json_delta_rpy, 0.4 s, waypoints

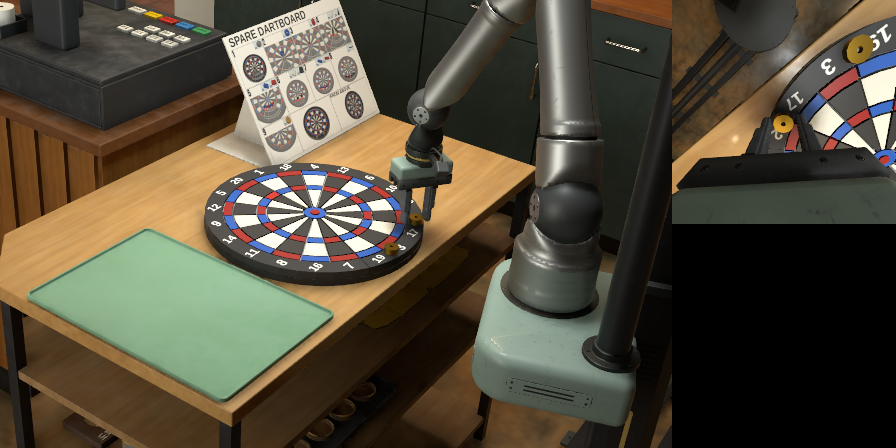R 311 -215 53, 0 0 -100, 80 60 0, 35. Base. Camera 75 1518 1029, 19 -84 -50, -96 -26 7

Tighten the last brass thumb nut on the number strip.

{"arm": {"position": {"x": -0.2, "y": 0.1, "z": 0.1}, "rotation": {"roll": 0.2, "pitch": -0.3, "yaw": 2.1}, "grip": 0.12}, "base": {"forward": -0.1, "left": -0.1, "turn_left": 0.0}}
